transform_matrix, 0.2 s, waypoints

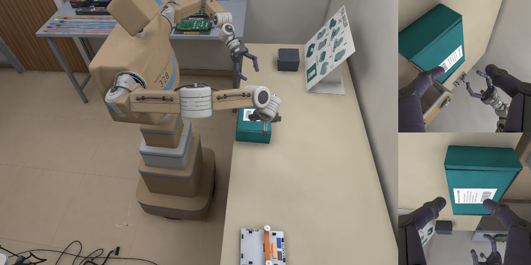R 523 -120 966, 0 51 -86, -100 0 0, 53, tips 0 -35 146, 0 35 147. L 453 157 983, 56 -66 -51, 67 0 74, 59, tips 0 38 146, 0 -37 147. Base. Camera 457 -879 1822, -17 60 -78, 98 17 -9
right matrix: -0.001 -1.000 0.004 0.523 -0.863 0.003 0.506 -0.120 -0.506 -0.003 -0.863 0.966; gripper: 0.053; thumb: 0.000 -0.035 0.146; index: 0.000 0.035 0.147
left matrix: 0.485 0.673 0.558 0.453 0.755 0.000 -0.656 0.157 -0.441 0.740 -0.508 0.983; gripper: 0.059; thumb: 0.000 0.038 0.146; index: 0.000 -0.037 0.147
base: 0.000 0.000 0.000

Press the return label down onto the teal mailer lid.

right matrix: -0.001 -1.000 -0.001 0.523 -0.864 0.000 0.503 -0.151 -0.503 0.001 -0.864 0.976
left matrix: 0.485 0.673 0.558 0.452 0.755 -0.001 -0.655 0.156 -0.441 0.740 -0.509 0.982; index: 0.000 -0.038 0.147
base: 0.000 0.000 -0.001
